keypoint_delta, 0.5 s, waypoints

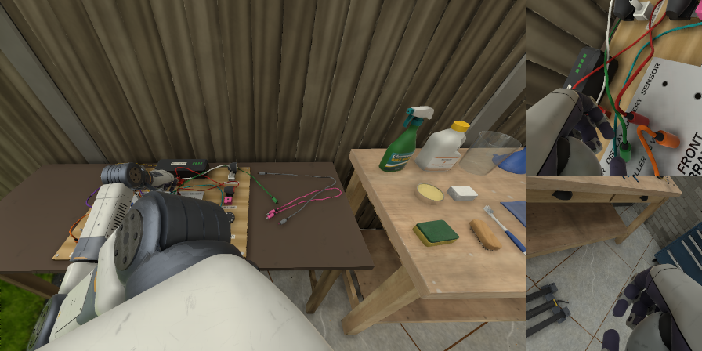R 538 357 -304, 0 100 0, 85 0 52, 6, tips 18 32 106, 18 62 108, 7 44 74, -10 40 66, -22 39 59. L -357 569 497, -19 98 8, -42 -1 -91, 10, tips 17 -29 106, 18 -65 108, 6 -43 74, -10 -40 66, -22 -39 59. Base. Head 58 43. Camera 1448, 0 69 73, 100 0 0

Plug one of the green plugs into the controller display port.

R499500502497499497505499501t500500500i500500500m500500500r500500500l500500500 L499495498501501499504500507t506501500i499500499m500500500r501500500l500500500 E499500
